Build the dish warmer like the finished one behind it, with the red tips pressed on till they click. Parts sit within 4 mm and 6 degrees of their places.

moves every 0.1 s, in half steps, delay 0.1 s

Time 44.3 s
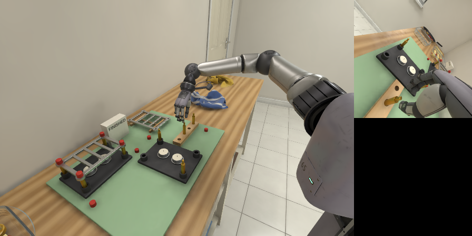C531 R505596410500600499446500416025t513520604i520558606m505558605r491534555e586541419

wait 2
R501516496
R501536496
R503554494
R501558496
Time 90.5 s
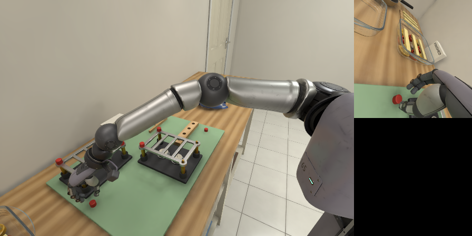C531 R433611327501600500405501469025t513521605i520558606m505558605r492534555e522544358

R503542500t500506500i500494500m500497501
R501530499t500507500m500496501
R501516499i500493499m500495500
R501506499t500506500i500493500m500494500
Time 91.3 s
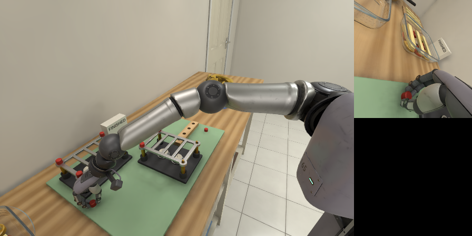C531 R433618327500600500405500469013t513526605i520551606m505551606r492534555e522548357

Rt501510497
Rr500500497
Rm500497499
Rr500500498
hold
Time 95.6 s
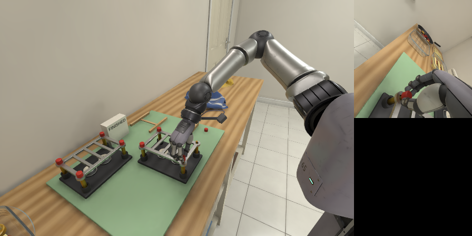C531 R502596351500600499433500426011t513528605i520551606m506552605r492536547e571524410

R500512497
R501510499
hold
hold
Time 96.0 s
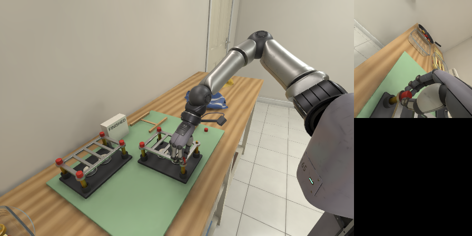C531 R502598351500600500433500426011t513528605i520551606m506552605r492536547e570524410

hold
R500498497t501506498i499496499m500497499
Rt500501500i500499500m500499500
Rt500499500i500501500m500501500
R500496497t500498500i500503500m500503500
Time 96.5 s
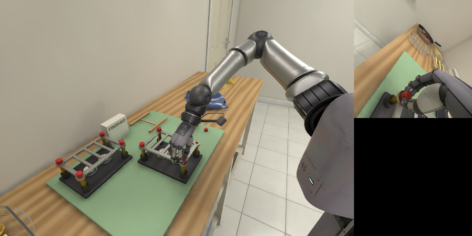C531 R502598351500600500433500426012t513526605i521551606m506552606r492536547e570524410

R500490497t500497500i500504500m500504500
R500482497t500493500i500508500m500507500r500499502
R496478496t500492500i500508500m500507500r500499504
R492476491t500495499r500499504
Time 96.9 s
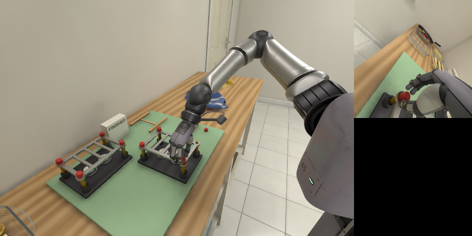C531 R502596351500600499433500426023t512521605i521557606m506558606r492535548e570524410

R479484482i499502499r500499505
R470492470r500499504
R473500473r500499504
R482504482r500500502
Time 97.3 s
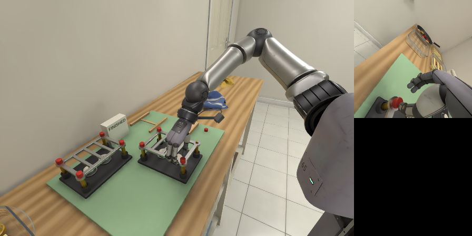C531 R498594348500600500433500426030t512518604i520561605m506561606r492534554e568522408

R494514491
R500522497
R501528499
R501532499501500499500
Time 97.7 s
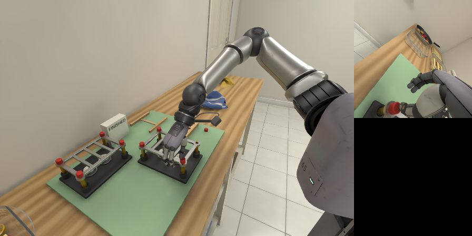C531 R497595347500600499433499426029t512519604i520561605m506561606r492534555e564521406

R501532499t501499501
hold
Rt502499502
hold
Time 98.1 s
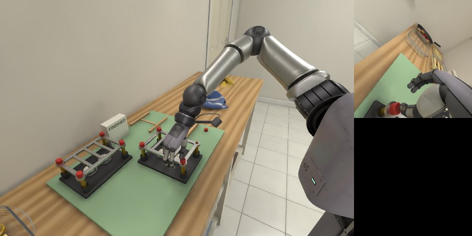C531 R497596346500600501433500426030t511518603i520561605m506561606r492534555e563520406

Rt503499502
hold
R500520503
R500504503t504499502
R503486508t502500500m499498499e523512517
R510470521t501505499i500497500m499496499r500500499
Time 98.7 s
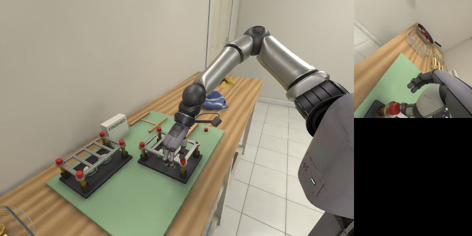C531 R497595346501600501433501426030t512519605i520561605m506561606r492534555e563520405

R522464545497502503500t500511497i500494499m500493498r500500497
R536472574499504501500
R546492598499506501500t499498501i500500501m500500501r500500501
R552508612500508500500i500502501
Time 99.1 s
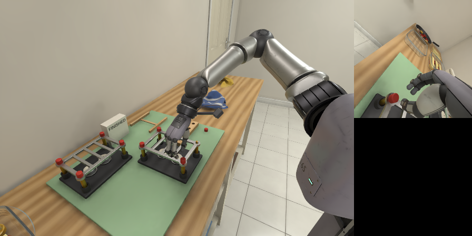C531 R499592351500600500432500426018t513525603i520557605m505556604r492534553e572524411

R555516618500508500500
R555522618500508500500r500500501
R555524618500508500500m500501500
R555526618501508499500
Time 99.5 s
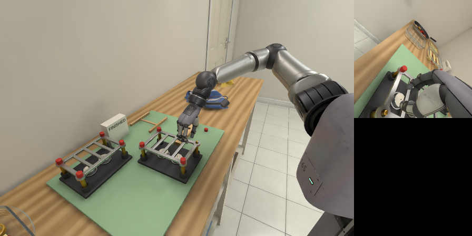C531 R509593373500600499429499430023t512521605i520558605m505557605r492534555e592538418

R555526618501508499500e586640488
R556528619501508499500e571626475
R556528622501510499500
R556530622501510499500
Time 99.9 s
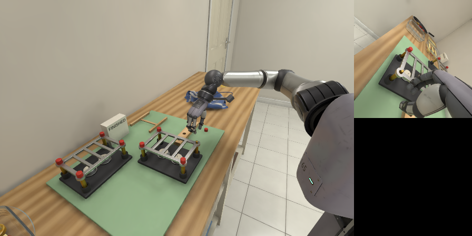C531 R518597392499600499426498433024t512521605i520558605m505558605r492534555e607562417

R553532616501508499500
R549536606501508499500
R539540588
R531544565501504499500
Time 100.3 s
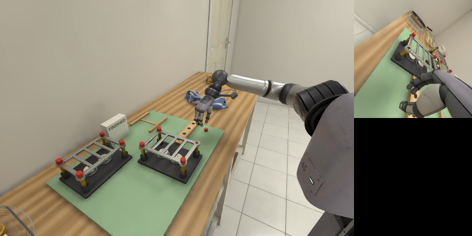C531 R527603412499600498422498437024t512521605i520558605m505558605r492534555e614573412

R518536541
R508522520501502499500
Re500508497
R500502500
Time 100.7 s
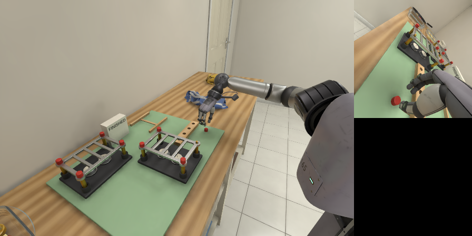C531 R532609421500600498421499438024t512521605i520558605m505558605r492534555e616575411

hold
hold
R499516499501500499500
R500532497
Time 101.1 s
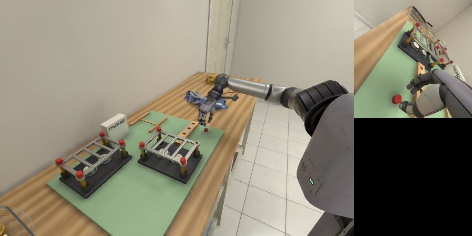C531 R532610421500600499421499439024t512521605i520558605m505558605r492534555e616576411

R500544497503502500500
R500542497503502500500t500505500i500496500m500496500
R500532497t500506500i500495500m500495500
Rt500506500i500495500m500495500
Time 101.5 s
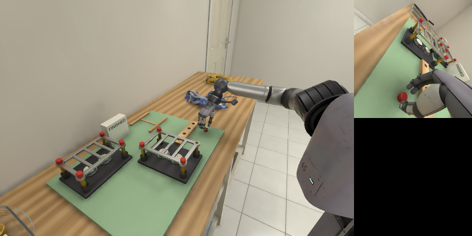C531 R532615421500600500421500439024t512521605i520558605m505558605r492534555e617576410

R499508499t500506500i500495500m500495500
Rt500501500m500495500
Rt501502500i500499500m500499500
Rt501507498i500497499m500498499
Rt501512496i499496498m500497498r500500498
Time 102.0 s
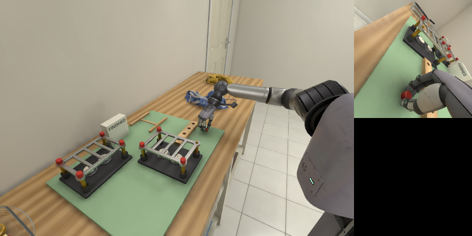C531 R532618421500600500421500439013t512526605i520552606m505551606r492534555e617576410

Rt501512496i499495498m500496498
Rt501512496i499494498m500495498r500500497
Rt502511497
Ri499493498r500500498
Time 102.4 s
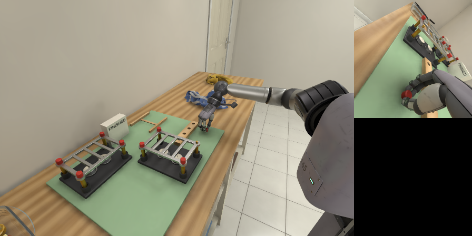C531 R532618421500600500421500439011t512528604i520552605m505551605r492534553e617576410

Rr500500498
R497488492500498500500
R494470483500494500500r500500498
R486450463500488500500e490490507
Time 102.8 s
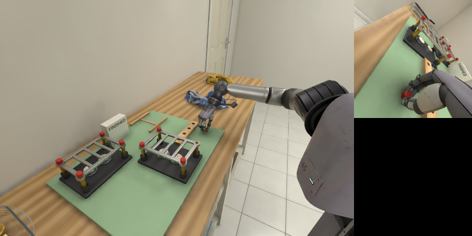C531 R532618421500600500421500439010t512528605i520552605m505551605r492534551e617576410

R479438439500482500500r500501498e482482513
R472432418500474500500e474470520
R467430404500468500500e466458525
R465428397500464500500r500501499e457434531
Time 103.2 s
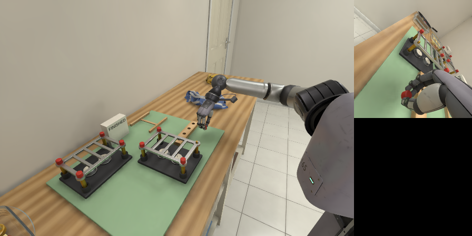C531 R528607411500600500428500430011t513528605i520552605m505551605r492535549e615574412

R464430395500462500500e450414532
R464434392500462500500
R464438390497462500500
R464448392497466500500
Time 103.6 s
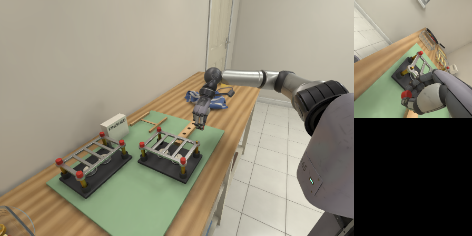C531 R522596393500600501445501416010t513528605i520552605m505551605r492536548e607560417

R467464398497472500500
R472490418500478500500
R480516443499484501500
R489526469499490501500
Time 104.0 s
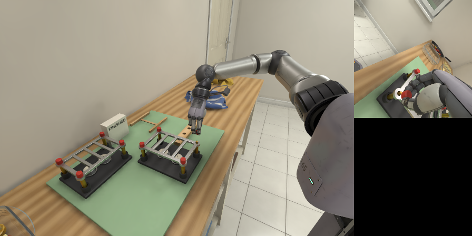C531 R517590379500600500458501409010t513528605i520552605m505551605r492536548e595542419

R496522487
hold
R500502497
hold
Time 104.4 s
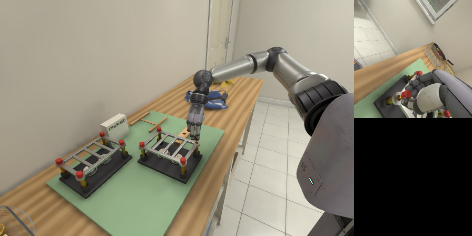C531 R515594375500600500462500407010t513528605i520552605m505551605r492536548e591539418

hold
R500500497
R500504500
R500508500
R500512500
R500514497
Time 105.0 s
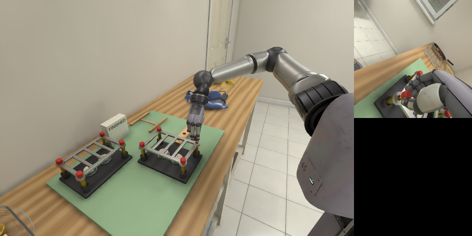C531 R515595375500600500462500407010t513528605i520552605m505551605r492536548e591539418

R500514497
R500514497
R500512497
R500508497
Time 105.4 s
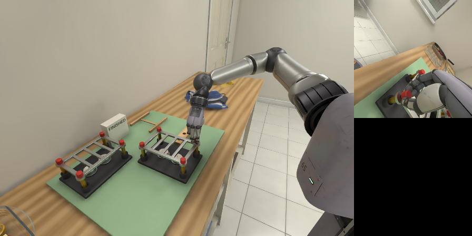C531 R515597375500600500462500407010t513528605i520552605m505551605r492536548e591539418

R500504497
hold
hold
R499500499t500506498i499496499m500498499
R499498499t500501500i500499500m500499500
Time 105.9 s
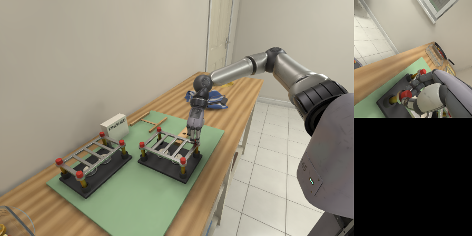C531 R515598375500600500462500407010t513528605i520552605m505551605r492536548e590539418

Rt500499500i500501500m500501500
Rt500498500i500503500m500503500
R500492497t500497500i500504500m500504500
R500484497t500492500i500507500m500508500r500499502
